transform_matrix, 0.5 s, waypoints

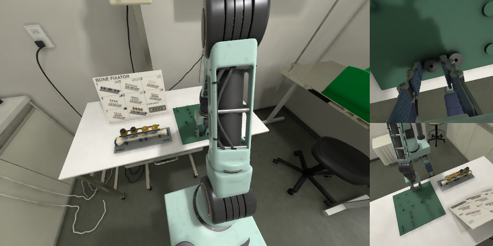R 403 -101 793, 0 -1 -100, -1 -100 1, 38. Base. Camera -5 115 1421, 62 -16 -76, -26 -97 0
matrix: 1.000 -0.005 -0.001 0.403 -0.005 -1.000 -0.008 -0.101 -0.001 0.008 -1.000 0.793; gripper: 0.038
base: 0.000 0.000 0.000

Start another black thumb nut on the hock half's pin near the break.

matrix: 1.000 -0.006 -0.001 0.403 -0.006 -1.000 -0.008 -0.101 -0.001 0.008 -1.000 0.792; gripper: 0.000
